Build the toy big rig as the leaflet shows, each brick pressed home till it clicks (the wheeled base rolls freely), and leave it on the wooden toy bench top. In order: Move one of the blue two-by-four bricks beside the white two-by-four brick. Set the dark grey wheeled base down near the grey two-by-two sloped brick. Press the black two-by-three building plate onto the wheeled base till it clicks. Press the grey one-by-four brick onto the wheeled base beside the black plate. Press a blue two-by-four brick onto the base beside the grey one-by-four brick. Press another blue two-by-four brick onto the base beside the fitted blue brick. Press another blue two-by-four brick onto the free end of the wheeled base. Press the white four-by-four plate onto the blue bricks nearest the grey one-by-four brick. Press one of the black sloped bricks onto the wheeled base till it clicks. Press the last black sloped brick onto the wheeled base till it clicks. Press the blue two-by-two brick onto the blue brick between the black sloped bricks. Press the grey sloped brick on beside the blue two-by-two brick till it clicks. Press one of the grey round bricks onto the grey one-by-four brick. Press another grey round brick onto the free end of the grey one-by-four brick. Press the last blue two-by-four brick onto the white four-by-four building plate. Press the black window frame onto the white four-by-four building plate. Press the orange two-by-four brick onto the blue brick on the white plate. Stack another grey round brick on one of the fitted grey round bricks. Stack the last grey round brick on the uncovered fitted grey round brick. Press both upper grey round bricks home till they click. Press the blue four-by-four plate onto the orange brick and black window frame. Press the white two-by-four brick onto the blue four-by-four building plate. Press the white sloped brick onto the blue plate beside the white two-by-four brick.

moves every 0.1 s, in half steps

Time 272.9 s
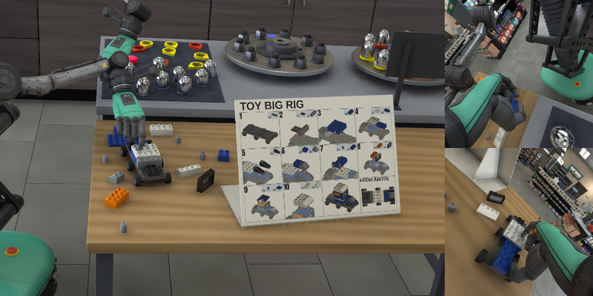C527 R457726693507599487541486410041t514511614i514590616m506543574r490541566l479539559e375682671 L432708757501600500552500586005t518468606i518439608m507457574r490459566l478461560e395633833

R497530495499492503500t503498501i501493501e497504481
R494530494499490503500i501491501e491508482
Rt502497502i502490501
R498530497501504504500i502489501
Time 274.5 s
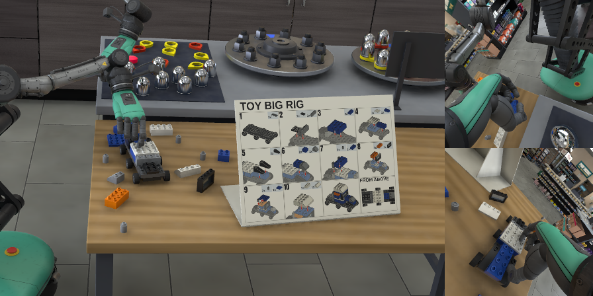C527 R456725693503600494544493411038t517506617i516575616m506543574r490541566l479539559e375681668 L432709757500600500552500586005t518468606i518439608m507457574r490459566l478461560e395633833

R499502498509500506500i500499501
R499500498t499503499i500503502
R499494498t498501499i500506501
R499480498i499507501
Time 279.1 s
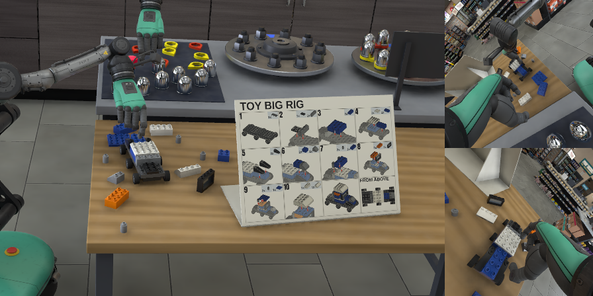C527 R456717693501600495544495410039t515510615i515584616m506543574r490541566l479539559e376679667 L456689760500600500490500600027t515483625i515426625m507457574r490459566l479461559e392627835

L531504503500480500500i500499500
L520506501500488500500
hold
L501500502
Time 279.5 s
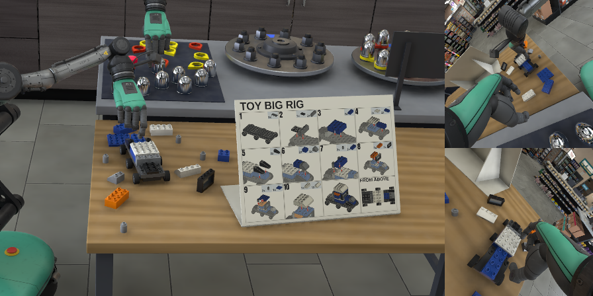C527 R456717693501600495544495410039t515510615i515584616m506543574r490541566l479539559e376679667 L459690760499600500483500598028t515483625i515424625m506457574r490460566l479461559e393627834

Lm501500500
hold
hold
B502495503
B507486508
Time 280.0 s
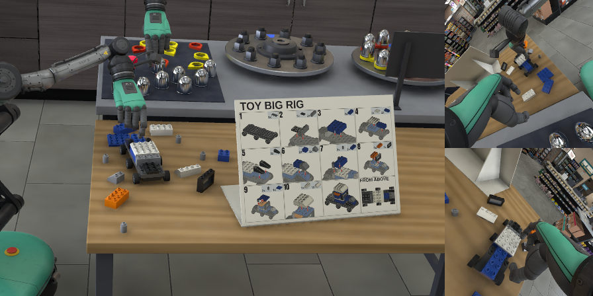C527 R456717693502600495544495410039t515510615i515584616m506543574r490541566l479539559e377679666 L459690761500600500483500598028t515483625i515424625m507457574r490460566l479461559e393627834

B512475515
L502500489 B517465520
B521457524
B525450528
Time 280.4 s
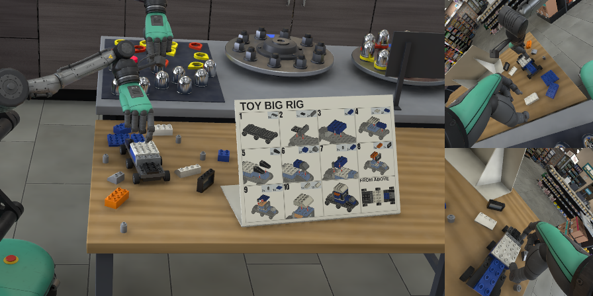C527 R462717686502600495549495413039t515510615i515584616m506543574r490541566l479539559e384679655 L461690753500600500477500597028t515483625i515424625m507457574r490460566l479461559e392627823

B527445532
B529441535
B531439536
B531438536
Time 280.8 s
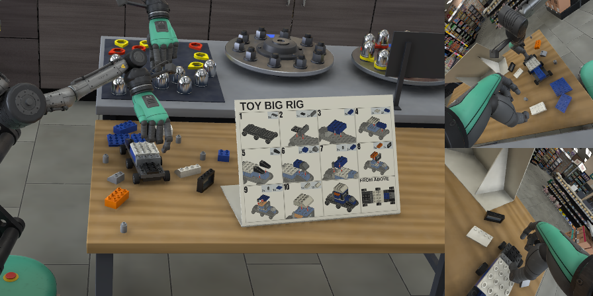C527 R474717673502600495557495418039t515510615i515584616m506543574r490541566l479539559e399679635 L466690741500600500468500595028t515483625i515424625m507457574r490460566l479461559e390627803

B530439536
B528443534
B526448530
B522455526
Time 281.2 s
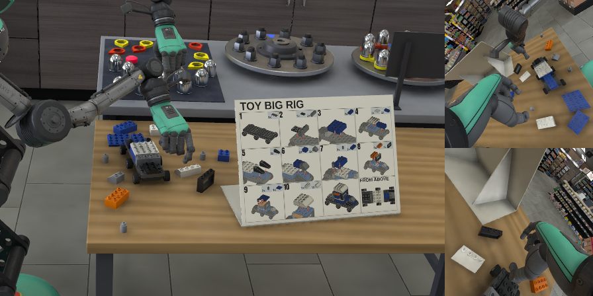C527 R487717661503600496565495424039t515510615i515584616m506543574r490541566l479539559e416679617 L473690728500600500459500591028t515483625i515424625m507457574r490460566l479461559e390627783

B518462522
B514472517
B509481511
hold
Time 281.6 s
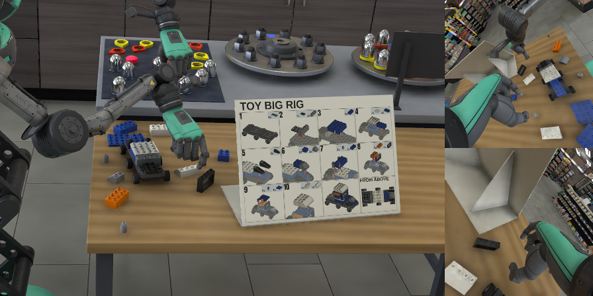C527 R494718656503600496569495428039t515510615i515584616m506543574r490541566l479539559e425679608 L477690722499600500454500589028t515483625i515424625m507457574r490460566l479461559e391627773

hold
hold
hold
hold
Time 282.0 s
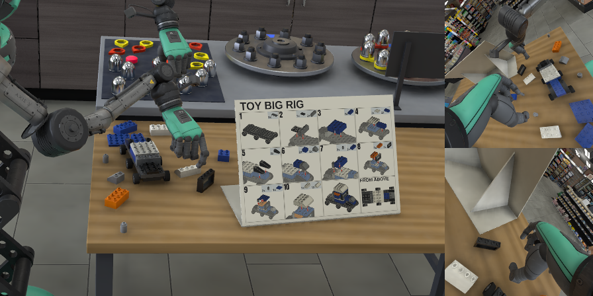C527 R493717657503600496569495428039t515510615i515584616m506543574r490541566l479539559e425679608 L476690723500600500454500589028t515483625i515424625m507457574r490460566l479461559e391627773

L502500496
hold
hold
hold
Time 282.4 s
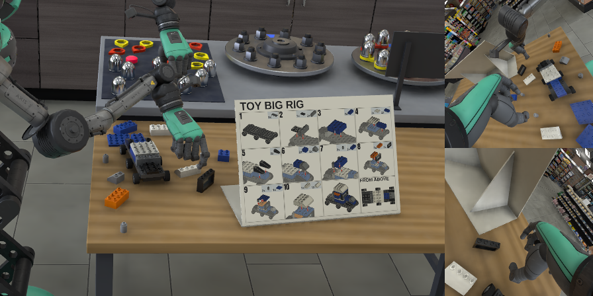C527 R494717657503600496569495428039t515510615i515584616m506543574r490541566l479539559e425679608 L476690722500600500454500589028t515483625i515424625m507457574r490460566l479461559e391627773

R498494494500494500500 L509496496500494500500
R496488486501488502500 L525492491500486500500
R492486474501480502500 L542496484500476500500
R490486463501472502500 L556504479502468499500
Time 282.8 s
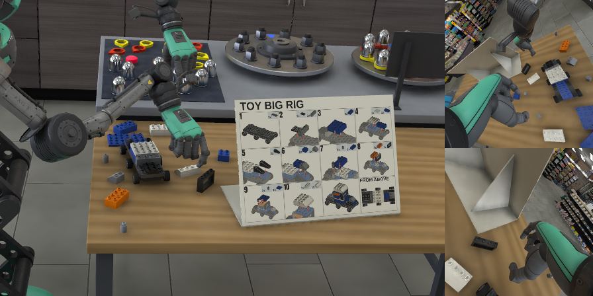C527 R493715654503600496575496434039t515510615i515584616m506543574r490541566l479539559e425680603 L481689721499600500446500584028t515483625i515424625m507457574r490460566l479461559e394627771

R489490455502466503500 L564516477502464499500
R487494451502464503500 L564524477501462497500
R486498450502464503500 L562532478501462497500e544492468
R486500450501464502500m500500501 L560536479501462497500
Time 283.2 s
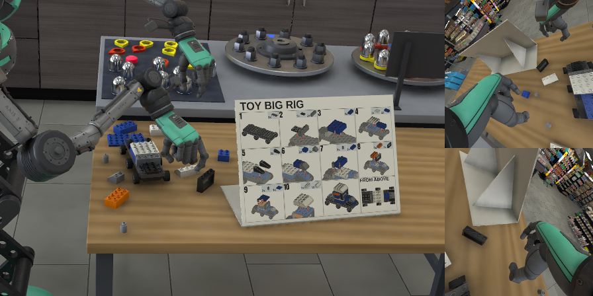C527 R490714644501600498589498455039t515510615i515584616m506543574r490541566l479539559e421683586 L494694716499600500426500567028t515483625i515424625m507457574r490460566l479461559e403626765

R488504453501466502500 L559540480502460499500
R488508457502470503500 L554548481502460499500
R492506470501478502500 L553550482501462497500
R494506480501486502500 L547554483501462497500
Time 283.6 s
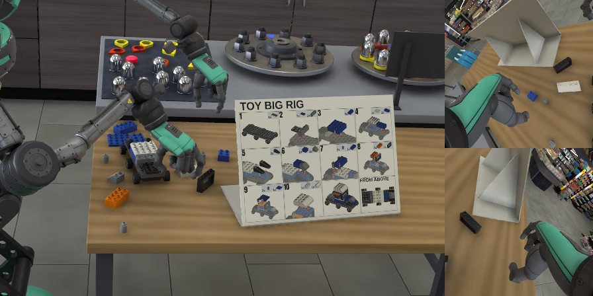C527 R488715636500600500597499475039t515510615i515584616m506543574r490541566l479539559e416682572 L506703712499600500410500544028t515483625i515424625m507457574r490460566l479461559e413627757

R496504491500492500500 L542560487501460497500e545508448
L537562487501460497500e543512445
R499500498500500500500 L532562491502462499500e537520447
L525558491502466499500e526534456
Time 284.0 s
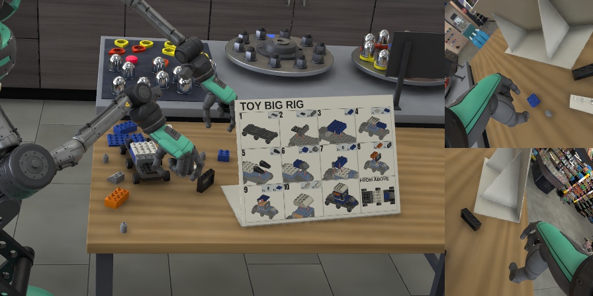C527 R488716635500600500598499478039t515510615i515584616m506543574r490541566l479539559e416682570 L514716709500600499402500518028t515483625i515424625m507457574r490460566l479461559e422629746

L516550494502474499500e515536468
L508532497501482497500e508528483
L503516501501490497500
hold
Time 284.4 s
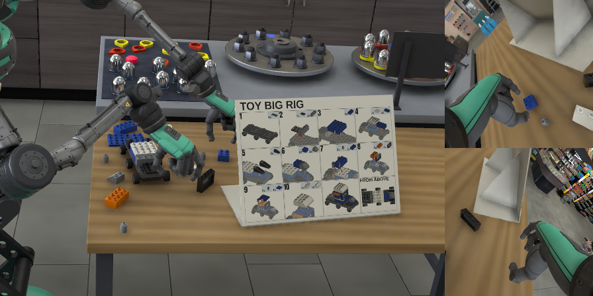C527 R488716634500600500598500478039t515510615i515584616m506543574r490541566l479539559e416682570 L516724708500600500400500503028t515483625i515424625m507457574r490460566l479461559e424635741

hold
hold
L506510494
L509522489
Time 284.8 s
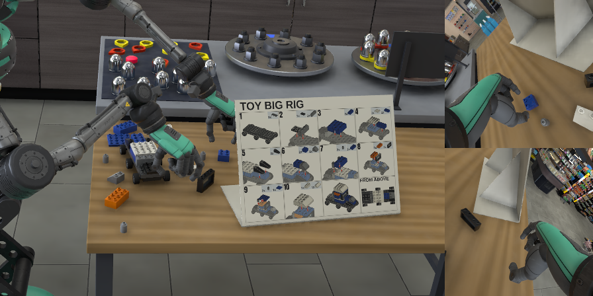C527 R487716634500600500598500478039t515510615i515584616m506543574r490541566l479539559e416682570 L517724708501600500400501503028t515483625i515424625m507457574r490460566l479461559e424636741

L507536488
L504540492
L501536494
L502524499
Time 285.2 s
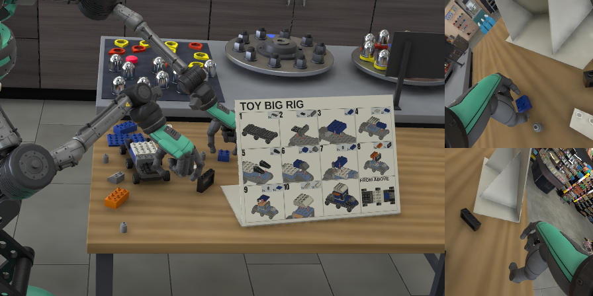C527 R488716634500600500598500478039t515510615i515584616m506543574r490541566l479539559e416682570 L518732706500600500400500503028t515483625i515424625m507457574r490460566l479461559e425642736

L500512500
hold
R500500500
Lt500497500i500502500
